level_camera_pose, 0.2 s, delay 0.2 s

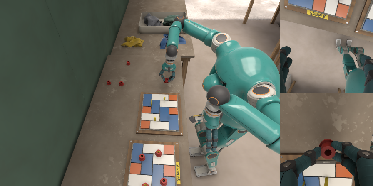R 142 899 992, -9 100 2, 99 9 -9, 16, tips 0 -16 145, 12 17 147, -12 17 147. L 240 711 432, 0 100 0, -9 0 100, 126, tips 0 75 145, 12 -74 147, -12 -74 147. Base. Camera 995, -4 72 69, 100 5 0
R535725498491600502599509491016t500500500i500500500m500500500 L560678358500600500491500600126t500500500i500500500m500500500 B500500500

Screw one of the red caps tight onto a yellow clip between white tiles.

R532725474486599503599514491001t500515494i500487495m500488495
